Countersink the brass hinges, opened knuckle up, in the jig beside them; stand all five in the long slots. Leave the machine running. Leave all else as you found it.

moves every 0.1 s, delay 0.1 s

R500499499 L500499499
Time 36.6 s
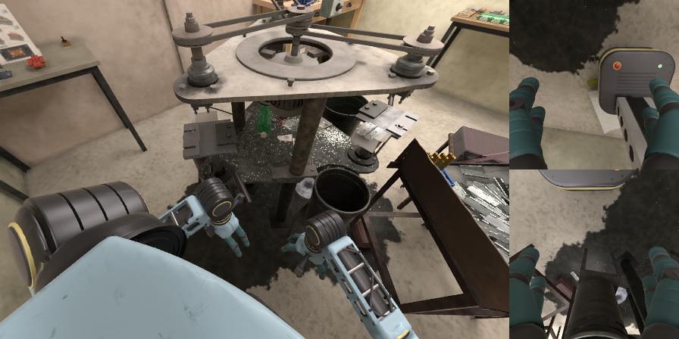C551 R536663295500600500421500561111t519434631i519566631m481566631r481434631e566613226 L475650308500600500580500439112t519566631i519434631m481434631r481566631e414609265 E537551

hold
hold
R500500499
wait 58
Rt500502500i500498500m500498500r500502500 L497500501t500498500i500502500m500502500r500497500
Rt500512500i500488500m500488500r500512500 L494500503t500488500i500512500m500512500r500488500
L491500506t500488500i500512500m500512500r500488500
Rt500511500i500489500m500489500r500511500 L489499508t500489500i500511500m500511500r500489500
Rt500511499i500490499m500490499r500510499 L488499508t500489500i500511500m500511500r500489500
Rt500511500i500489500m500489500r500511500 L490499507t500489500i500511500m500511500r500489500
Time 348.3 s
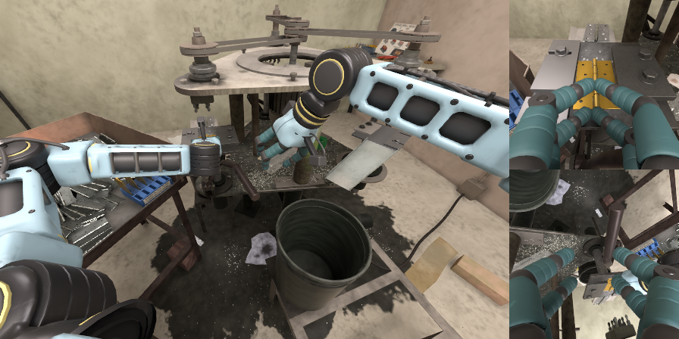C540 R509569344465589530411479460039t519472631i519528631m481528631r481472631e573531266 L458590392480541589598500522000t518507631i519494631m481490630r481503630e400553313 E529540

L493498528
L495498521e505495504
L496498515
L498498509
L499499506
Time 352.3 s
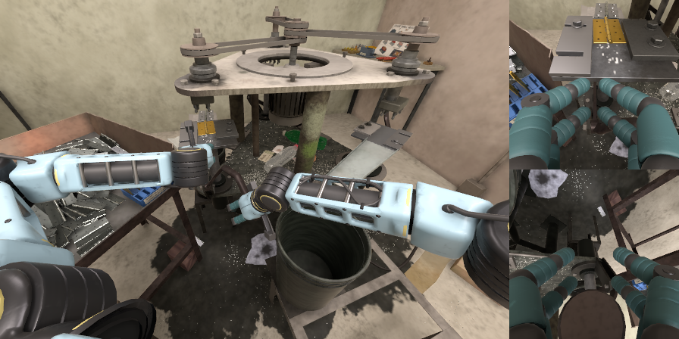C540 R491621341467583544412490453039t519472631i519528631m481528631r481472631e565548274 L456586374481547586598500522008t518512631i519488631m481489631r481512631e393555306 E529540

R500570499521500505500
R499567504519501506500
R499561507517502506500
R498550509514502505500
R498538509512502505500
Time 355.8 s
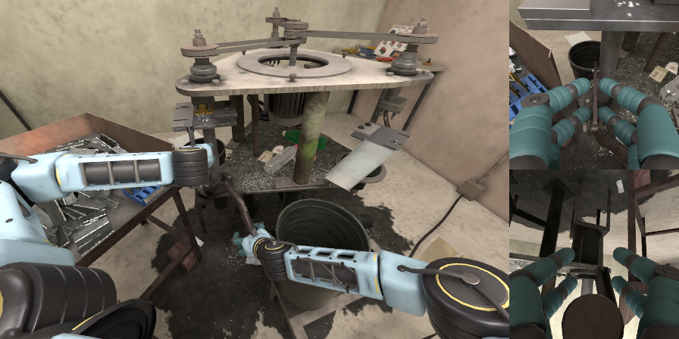C540 R491649343465565568415508449039t519472631i519528631m481528631r481472631e566575272 L455587375481546586598500522008t518512631i519488631m481489631r481512631e393555307 E529540

hold
hold
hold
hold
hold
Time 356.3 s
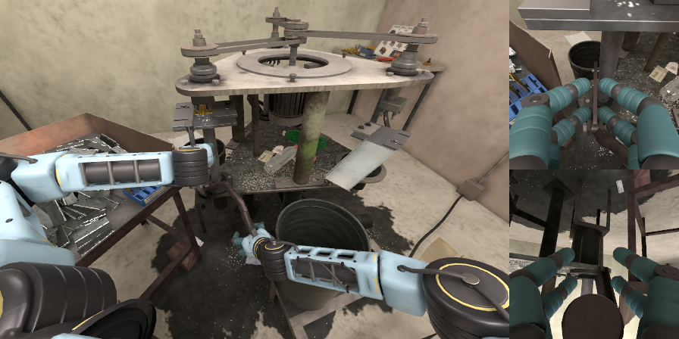C540 R491649343465565568415508449039t519472631i519528631m481528631r481472631e566575272 L455587375481546586598500522008t518512631i519488631m481489631r481512631e393555307 E529540

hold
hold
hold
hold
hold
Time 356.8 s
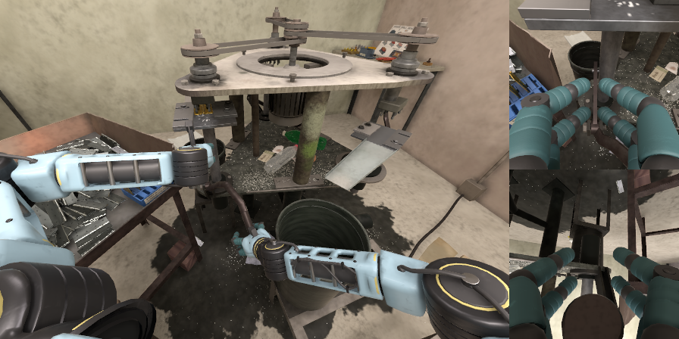C540 R491649343465565568415508449039t519472631i519528631m481528631r481472631e566575272 L455587375481546586598500522008t518512631i519488631m481489631r481512631e393555307 E529540

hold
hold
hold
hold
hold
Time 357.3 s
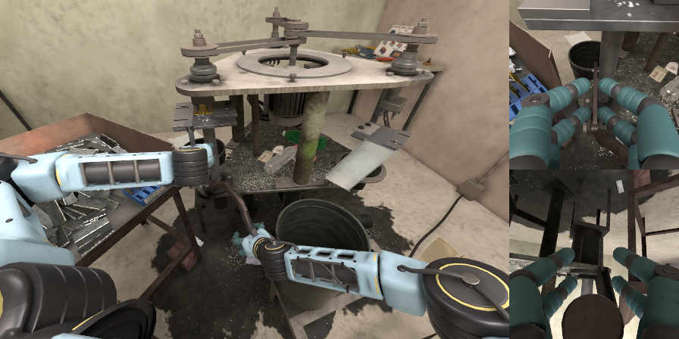C540 R491649343465565568415508449039t519472631i519528631m481528631r481472631e566575272 L455587375481546586598500522008t518512631i519488631m481489631r481512631e393555307 E529540

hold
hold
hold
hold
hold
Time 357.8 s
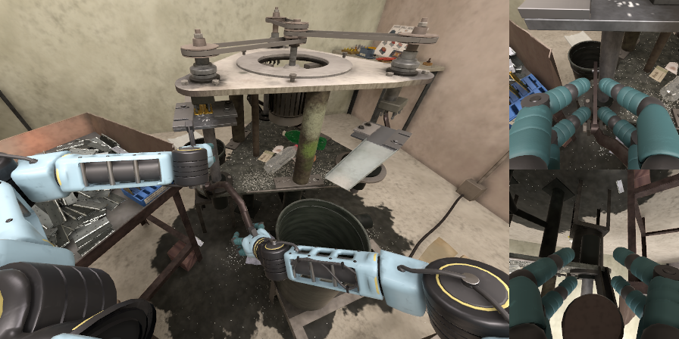C540 R491649343465565568414508449039t519472631i519528631m481528631r481472631e566575272 L455587375481546586598500522008t518512631i519488631m481489631r481512631e393555307 E529540

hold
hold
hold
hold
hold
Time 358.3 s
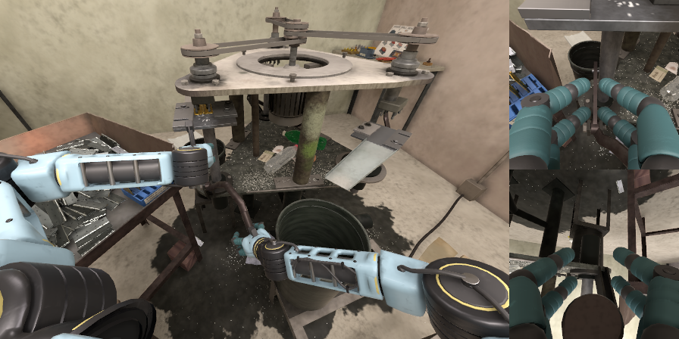C540 R491649343465565568414508449039t519472631i519528631m481528631r481472631e566575272 L455587375481546586598500522008t518512631i519488631m481489631r481512631e393555307 E529540

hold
R499514505
R499510504501503507500
R499503502498503507500
R500487499493503506500
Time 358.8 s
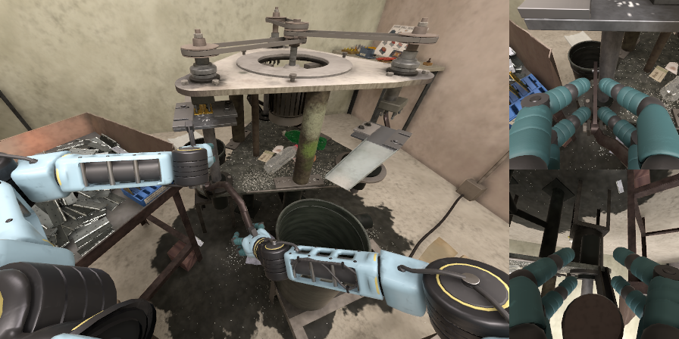C540 R491649342465565567414507449039t519472631i519528631m481528631r481472631e566574272 L455587375481546586598500522008t518512631i519488631m481489631r481512631e393555307 E529540

R500469496489502504500
R499455496488501503500
R499448499487501502500
R498447504486502502500
R497446509486502502500
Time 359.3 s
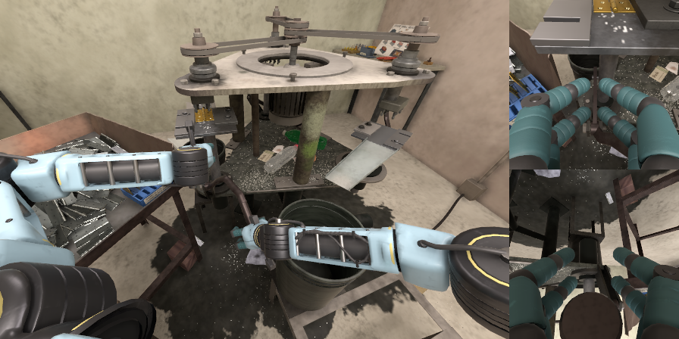C540 R491633339465577554413494452039t519472631i519528631m481528631r481472631e566552274 L455587375481547586598500522008t518512631i519488631m481489631r481512631e393555306 E529540

R495447515486502502500
R494449519487503503500
R493451523487503503500
R494454523488503502500
R499455515492502502500e485492501 L501500501
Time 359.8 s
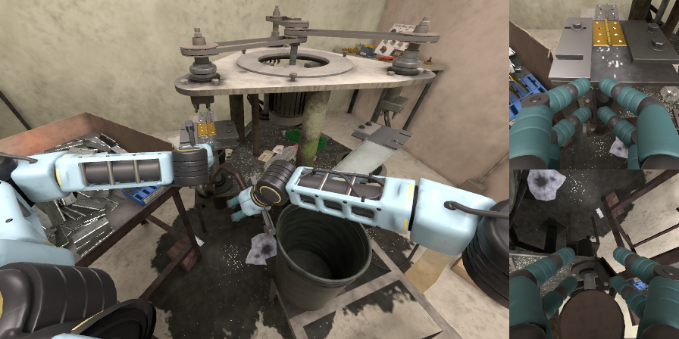C540 R490612343467587536411484456039t519472631i519528631m481528631r481472631e563546273 L455587375481547586598500522008t518512631i519488631m481489631r481512631e393555306 E529540

R506455505496502502500e498483497 L502500503501500500500
R513449495 L506499513503500501500
R518446488 L510500524506500501500
R522447487 L508501538506500501500
R527449490 L505503546505501501500
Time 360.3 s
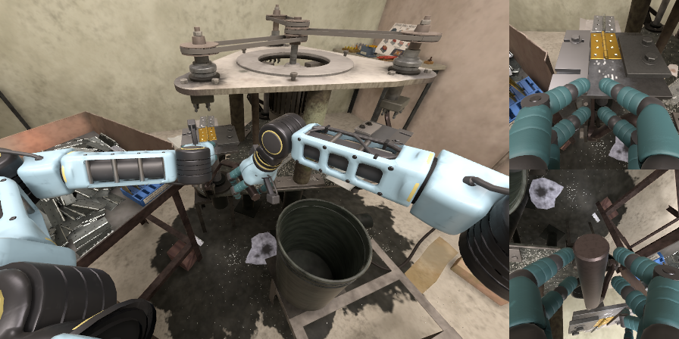C540 R493591345466589530411479460039t519472631i519528631m481528631r481472631e564538271 L457587379480544588597500522008t518512631i519488631m481489631r481512631e396553309 E529540

R532449495e522479488 L499502552
R536451499e518482489 L495501554
R534457501e514486490 L493501553500500500500
R529466502e510491493 L492501549499500499500e516493512
R519478501e505495496 L492501541498500499500
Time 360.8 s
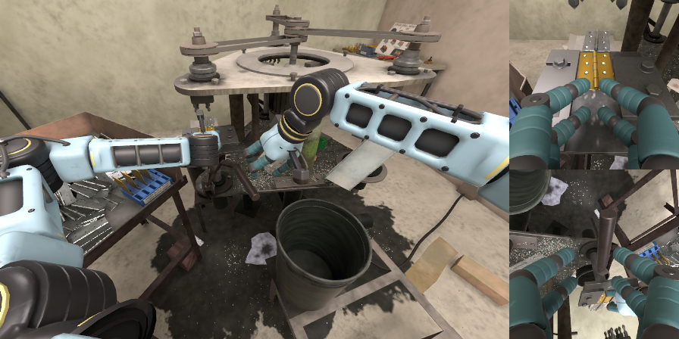C540 R505573343466589530411479460039t519472631i519528631m481528631r481472631e572531266 L457588400480541589598500522008t518512631i519488631m481489631r481512631e402551315 E529540

R510489500e501498499 L493501533498500499500
L494501523
L496501515
hold
L500500502500501500500
